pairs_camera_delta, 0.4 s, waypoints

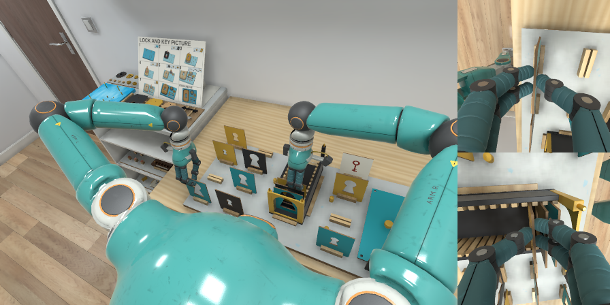R 205 90 791, 11 76 65, -48 61 -63, 0, tips 0 -8 145, 12 7 147, -12 7 147. L -121 87 876, 12 76 64, 48 -60 63, 1, tips 0 11 146, 12 -7 147, -12 -7 147. Base. Camera 798, -16 -69 -71

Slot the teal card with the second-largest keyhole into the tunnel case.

R: position x=-1 y=-2 z=-2 grip=+3 thumb thumb_x=+0 thumb_y=-4 thumb_z=+0 index index_x=+0 index_y=+4 index_z=-1 middle middle_x=+0 middle_y=+4 middle_z=-1 | L: position x=+18 y=-52 z=-57 rotation rx=+0.1 ry=+0.0 rz=-0.1 grip=-1 thumb thumb_x=+0 thumb_y=-29 thumb_z=-18 index index_x=+0 index_y=+21 index_z=-11 middle middle_x=+0 middle_y=+19 middle_z=-11 | base forward=+0 left=+0 turn_left=+0.0
